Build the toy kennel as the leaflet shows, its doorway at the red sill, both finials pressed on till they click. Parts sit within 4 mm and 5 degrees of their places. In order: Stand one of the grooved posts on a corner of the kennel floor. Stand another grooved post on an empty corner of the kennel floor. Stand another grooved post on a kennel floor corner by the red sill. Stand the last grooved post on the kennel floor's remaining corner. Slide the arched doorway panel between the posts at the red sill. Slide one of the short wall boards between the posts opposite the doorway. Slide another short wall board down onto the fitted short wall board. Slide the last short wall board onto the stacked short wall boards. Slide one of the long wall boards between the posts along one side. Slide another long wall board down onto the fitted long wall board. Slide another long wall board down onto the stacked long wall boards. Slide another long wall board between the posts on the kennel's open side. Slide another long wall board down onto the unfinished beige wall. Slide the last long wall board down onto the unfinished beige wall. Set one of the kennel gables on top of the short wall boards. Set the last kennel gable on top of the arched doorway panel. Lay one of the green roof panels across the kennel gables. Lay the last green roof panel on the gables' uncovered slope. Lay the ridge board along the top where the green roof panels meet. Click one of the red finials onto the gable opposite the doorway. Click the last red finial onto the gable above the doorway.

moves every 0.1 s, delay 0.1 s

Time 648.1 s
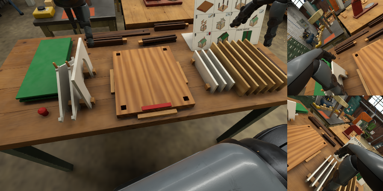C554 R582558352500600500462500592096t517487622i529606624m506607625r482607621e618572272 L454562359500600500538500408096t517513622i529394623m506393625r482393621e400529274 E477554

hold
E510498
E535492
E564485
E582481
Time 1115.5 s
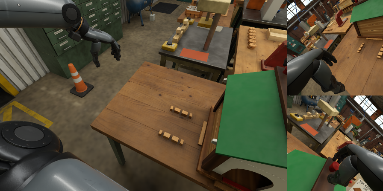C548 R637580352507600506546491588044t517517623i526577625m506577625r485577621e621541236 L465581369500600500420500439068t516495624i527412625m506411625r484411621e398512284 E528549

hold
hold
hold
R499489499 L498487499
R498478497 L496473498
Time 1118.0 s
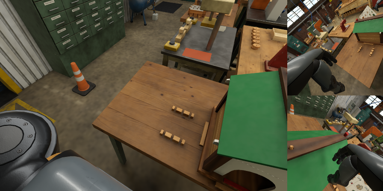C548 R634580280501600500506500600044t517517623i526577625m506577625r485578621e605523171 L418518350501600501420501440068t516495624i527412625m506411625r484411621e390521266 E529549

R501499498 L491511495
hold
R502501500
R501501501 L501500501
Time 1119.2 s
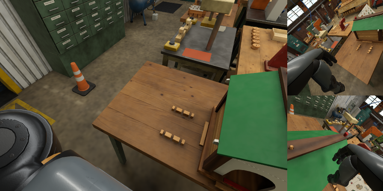C548 R634580280501600500506500600044t517517623i526577625m506577625r485578621e605523171 L415520349500600500420500440068t516495624i527412625m506411625r484411621e389523264 E529549

L500500500 B500500498
B500500494
B500500487
B500500479
R501501499 L501500500 B500500473
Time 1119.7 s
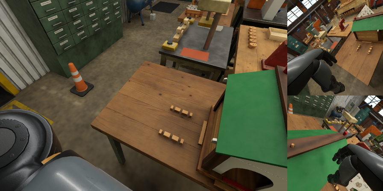C548 R634580280501600500506500600044t517517623i526577625m506577625r485578621e605523171 L415520349500600500420500440068t516495624i527412625m506411625r484411621e389523264 E529549

B500500467
L501500500 B500500461
L501500500 B500500455
B500500450
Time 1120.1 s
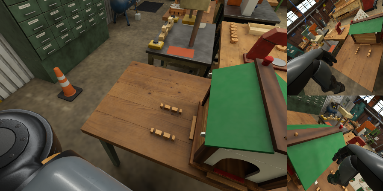C548 R634580280501600500506500600044t517517623i526577625m506577625r485578621e605523171 L415521349500600500420500440068t516495624i527412625m506411625r484411621e389523265 E529549

B500500445
R501500499 B500500440
L501500500 B500500435
B500500430
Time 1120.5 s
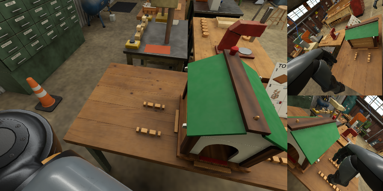C548 R634581279501600500506500600044t517517623i526577625m506577625r485578621e605523171 L415521349500600500420500440068t516495624i527412625m506411625r484411621e389523265 E529549

B500500426
B500500423
R500499499 B500500421
B500500418
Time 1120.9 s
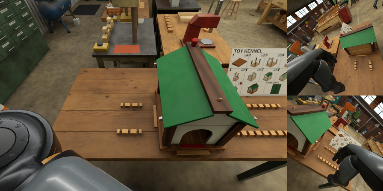C548 R634580279501600500506500600044t517517623i526577625m506577625r485578621e605523171 L415521349500600500420500440068t516495624i527411625m506411625r484411621e389523265 E529549

L500499500 B500500416
B500500414
B500500413
B500500413
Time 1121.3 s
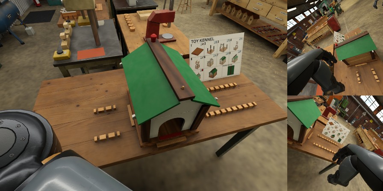C548 R634580279501600500506500600044t517517623i526577625m506577625r485578621e605523171 L415520349500600500420500440068t516495624i527412625m506411625r484411621e389523265 E529549

B500500413
L500500499 B500500414
B500500416
B500500418
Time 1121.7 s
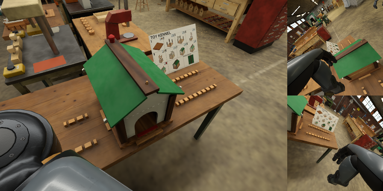C548 R634580279500600500506500600044t517517623i526577625m506577625r485578621e605523171 L415520349500600500420500440068t516495624i527412625m506411625r484411621e389523265 E529549

B500500420
B500500422
B500500425
B500500429
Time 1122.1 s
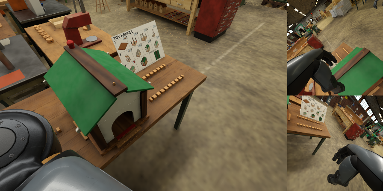C548 R634580279501600500506500600044t517517623i526577625m506577625r485578621e605523171 L415520349500600500420500440068t516495624i527412625m506411625r484411621e389523265 E529549

R500500500 B500500433
B500500439
B500500443
L499500500 B500500449
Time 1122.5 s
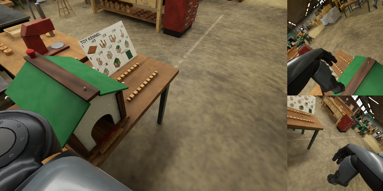C548 R634580279500600500506500600044t517517623i526577625m506577625r485578621e605523171 L415520349500600500420500440068t516495624i527412625m506411625r484411621e389523265 E529549

R499500501 B500500454
L499500499 B500500460
B500500466
B500500472
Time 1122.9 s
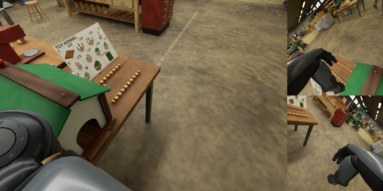C548 R634580280501600500506500600044t517517623i526577625m506577625r485578621e605523171 L415520349500600500420500440068t516495624i527411625m506411625r484411621e389523265 E529549

L499500500 B500500479
B500500486
R499500501 L498500500 B500500493
B501500498
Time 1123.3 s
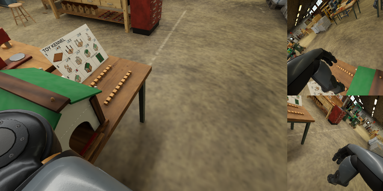C548 R634580280501600500506500600044t517517623i526577625m506577625r485578621e605523171 L415520349500600500420500440068t516495624i527411625m506411625r484411621e389523265 E529549

B505500500
B510500500
B514500500
L503501503 B519500500
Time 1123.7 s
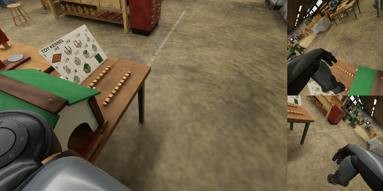C548 R634580280501600500506500600044t517517623i526577625m506577625r485578621e605523172 L415520349500600501420500440068t516495624i527412625m506411625r484411621e389523265 E529549

B525500500
B530500500
B534500500
B539500500
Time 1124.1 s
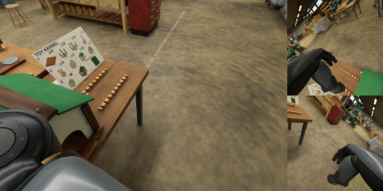C548 R634580280501600500506500600044t517517623i526577625m506577625r485578621e605523172 L415520349500600500420500440068t516495624i527412625m506411625r484411621e389523265 E529549

B543501500
B547501501
B551500500
B556500498
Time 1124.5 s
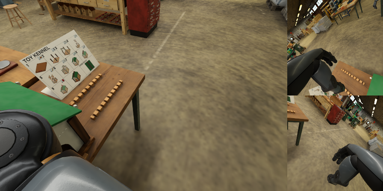C548 R634580280501600500506500600044t517517623i526577625m506577625r485578621e605523172 L415520349500600500420500440068t516495624i527412625m506411625r484411621e389523265 E529549

B559500499
B561500500
B564500500
B567500500
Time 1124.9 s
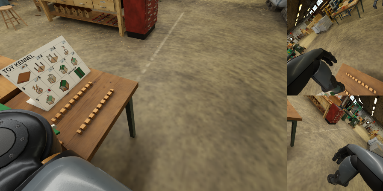C548 R634580280501600500506500600044t517517623i526577625m506577625r485578621e605523172 L415520349500600500420500440068t516495624i527412625m506411625r484411621e389523265 E529549

B569500500
B571500500
B572500500
B574500501
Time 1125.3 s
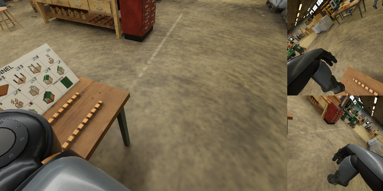C548 R634580280501600500506500600044t517517623i526577625m506577625r485578621e605523171 L415521349500600500420500440068t516495624i527412625m506411625r484411621e389523265 E529549

B575500501
B576500501
B575500500
B575500500
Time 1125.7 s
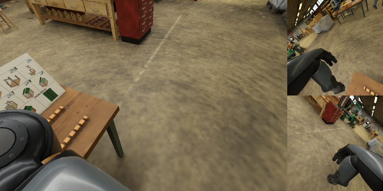C548 R634581280501600500506500600044t517517623i526577625m506577625r485578621e605523171 L415521349500600500420500440068t516495624i527411625m506411625r484411621e389523264 E529549

B575500500
B574500500
B572500500
B570500500
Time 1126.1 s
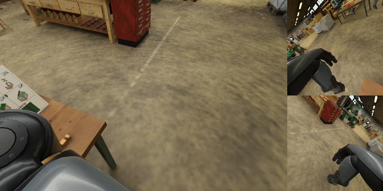C548 R634581280501600500506500600044t517517623i526577625m506577625r485578621e605523171 L415521349500600500420500440068t516495624i527412625m506411625r484411621e389523264 E529549

B568500501
B566500501
B564500501
B561500500
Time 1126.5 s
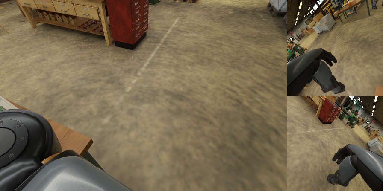C548 R634581280501600500506500600044t517517623i526577625m506577625r485578621e605523171 L415521349500600500420500440068t516495624i527412625m506411625r484411621e389523264 E529549

B557500500
B554500500
B550500500
B546500500
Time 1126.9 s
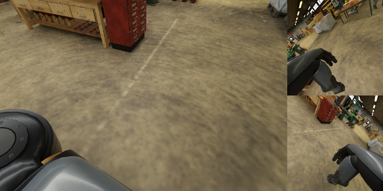C548 R634581280501600500506500600044t517517623i526577625m506577625r485578621e605523171 L415521349500600500420500440068t516495624i527411625m506411625r484411621e389523264 E529549

B542500500
B537500500
B533500500
B528500500
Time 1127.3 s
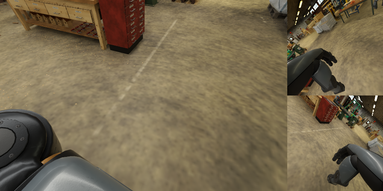C548 R634581280500600500506500600044t517517623i526577625m506577625r485578621e605523171 L415521349500600500420500440068t516495624i527411625m506411625r484411621e389523264 E529549

B523500500
B518500500
B513500500
B508500501
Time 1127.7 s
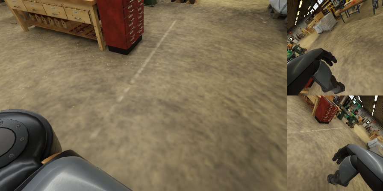C548 R634581280500600500506500600044t517517623i526577625m506577625r485578621e605523171 L415521349500600500420500440068t516495624i527411625m506411625r484411621e389523264 E529549

hold
B503500504
B507500509
B512501517
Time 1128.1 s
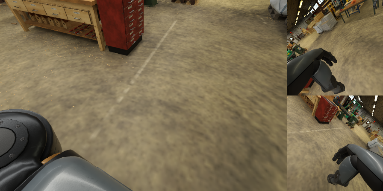C548 R634580280501600500506500600044t517517623i526577625m506577625r485578621e605523172 L415520349500600501420500440068t516495624i527412625m506411625r484411621e389523266 E529549

B516501524
R501501505 L501501504 B521501529
B526501532
B530501538
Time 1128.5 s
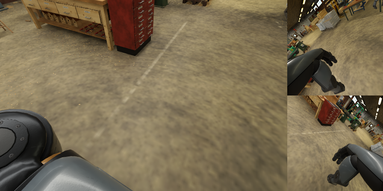C548 R634580280501600500506500600044t517517623i526577625m506577625r485578621e605523172 L415520349500600500420500440068t516495624i527411625m506411625r484411621e389523265 E529549

L499500500 B533502544
R500500501500499500500 B537502550
B541502554
B545503558
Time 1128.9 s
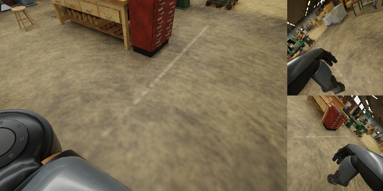C548 R634580280501600500505500600044t517517623i526577625m506577625r485578621e605523172 L414520348500600501420500440068t516495624i527411625m506411625r484411621e389523265 E529549

B548503564
B551504568
R499500502 L499501501 B554504570
B556504573
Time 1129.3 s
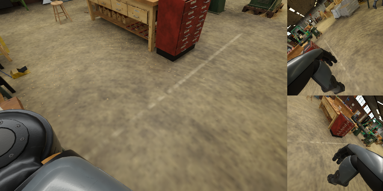C548 R634580280500600500505500600044t517517623i526577625m506577625r485578621e605523172 L414520348500600500420500440068t516495624i527412625m506411625r484411621e389523265 E529549

B558504576
B559505579
B561505582
B562505582
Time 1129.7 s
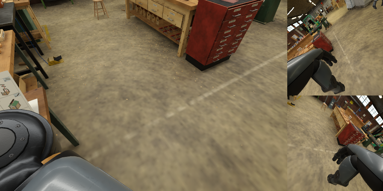C548 R634581280500600500505500600044t517517623i526577625m506577625r485578621e605523172 L414520348500600500420500440068t516495624i527412625m506411625r484411621e388523264 E529549

B564505583
L498500501 B564506585
B564506585
L498501500 B564506584
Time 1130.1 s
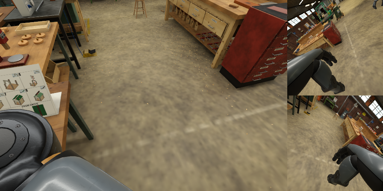C548 R634581280500600500505500600044t517517623i526577625m506577625r485578621e605523172 L414520348500600500420500440068t516495624i527412625m506411625r484411621e388523264 E529549

B563506581
B562506581
B561506579
B559505577
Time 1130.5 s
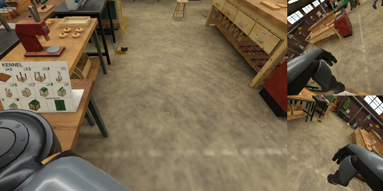C548 R634581280500600500505500600044t517517623i526577625m506577625r485578621e605523172 L414520348500600500420500440068t516495624i527412625m506411625r484411621e388523264 E529549

B557505573
B555505570
L498500500 B553504566
B550504561
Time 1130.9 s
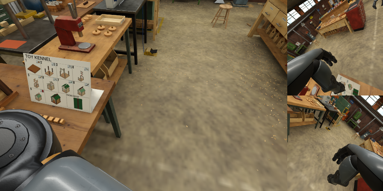C548 R634581280500600500505500600044t517517623i526577625m506577625r485578621e605523172 L414520348500600500420500440068t516495624i527412625m506411625r484411621e388523264 E529549

B547503557
B543503553
R499499498 L500500499 B540502547
B536502542
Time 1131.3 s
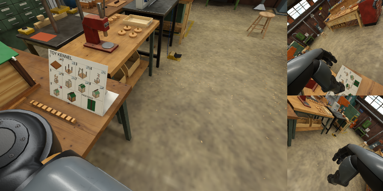C548 R634581280500600500505500600044t517517623i526577625m506577625r485578621e605523171 L414521348500600500420500440068t516495624i527412625m506411625r484411621e389523264 E529549

B532502537
B528501532
B524501525
R500499498 B519501519
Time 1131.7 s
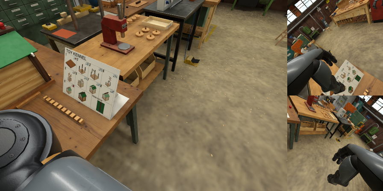C548 R634580280501600500505500600044t517517623i526577625m506577625r485578621e605523171 L414521348500600500420500440068t516495624i527412625m506411625r484411621e389523264 E529549

L500499499 B514500516
R500499497 B510500511
L500499498 B506500507
B504500503
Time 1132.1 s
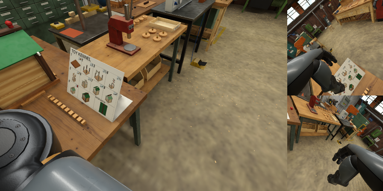C548 R634580280501600500505500600044t517517623i526577625m506577625r485578621e605523171 L415520349500600500420500440068t516495624i527412625m506411625r484411621e389523264 E529549

B507500501
B516500501
B527500500
B537500497
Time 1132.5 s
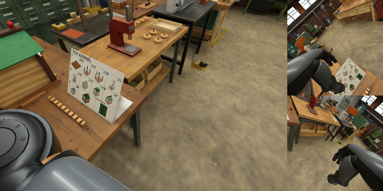C548 R634580280501600501505499600044t517517623i526577625m506577625r485578621e606523173 L415520349500600501420501440068t516495624i527412625m506411625r484411621e390523266 E529549

B546500494
B553499493
B559499493
B564499494
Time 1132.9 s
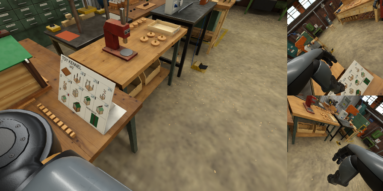C548 R634580280501600500505500600044t517517623i526577625m506577625r485578621e605523172 L415520349500600500420500440068t516495624i527411625m506411625r484411621e389523265 E529549

B567499496
B569499496
B569498497
B567498497
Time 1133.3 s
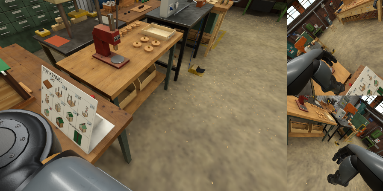C548 R634580280501600500505500600044t517517623i526577625m506577625r485578621e605523171 L415520349500600500420500440068t516495624i527412625m506411625r484411621e389523264 E529549

B564499499
B559499502
B553499501
B546499501
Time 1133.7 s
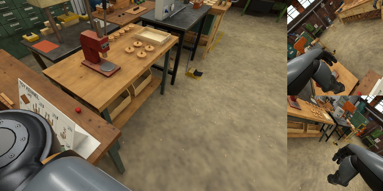C548 R634581280500600500505500600044t517517623i526577625m506577625r485578621e605523171 L415521349500600500420500440068t516495624i527411625m506411625r484411621e388523264 E529549

B538499501
B529499502
R499499497 B519499502
B509499503
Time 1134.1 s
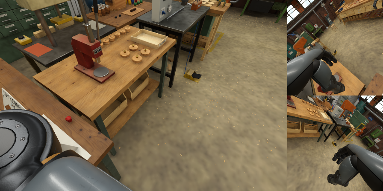C549 R634581280500600500505500600044t517517623i526577625m506577625r485578621e604523170 L415521349500600500420500440068t516495624i527411625m506411625r484411621e388523263 E529549

B502499507
B499499517
B499499531
R499500502 L499500500 B500499545
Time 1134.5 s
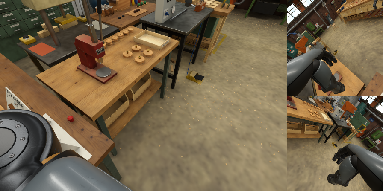C548 R634580280501600500505500600044t517517623i526577625m506577625r485578621e605523172 L415520349500600500420500440068t516495624i527411625m506411625r484411621e389523265 E529549

L499501502 B500499557
B500499566
R499500501 B500499571
B500499575
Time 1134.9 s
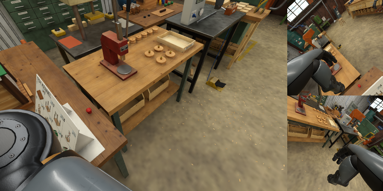C548 R634581280500600500505500600044t517517623i526577625m506577625r485578621e605523171 L414521348500600500420500440068t516495624i527412625m506411625r484411621e389523264 E529549

R499499499 L498499498 B500499576
B501499574
L501500500 B501499569
B500499561
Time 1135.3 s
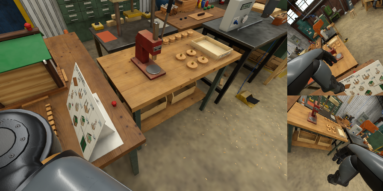C548 R634580280501600500505500600044t517517623i526577625m506577625r485578621e605523172 L414520348500600500420500440068t516495624i527412625m506411625r484411621e389523264 E529549

B500499551
R500500498 B501499539
L501500499 B501499525
B500499511
